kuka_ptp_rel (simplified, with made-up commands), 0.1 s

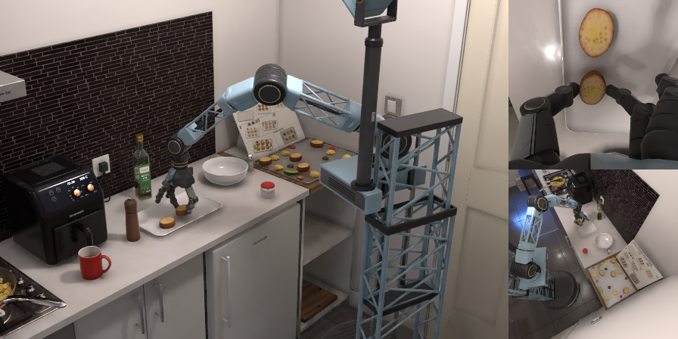R joints -69 60 -22 77 26 48 17, 514 663 58, 1 -1 -100, 92 39 0, 45, tips 0 -36 175, 30 110 167, 0 32 178, -30 111 168. Torso joints 656. Camera -1778 1578 1354, 80 -43 -42, -48 -88 0

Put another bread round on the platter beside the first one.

PTP_REL {A1 0.02, A2 0.24, A3 0.07, A4 -0.15, A5 0.01, A6 -0.10, A7 0.06}
GRIP(30.0)
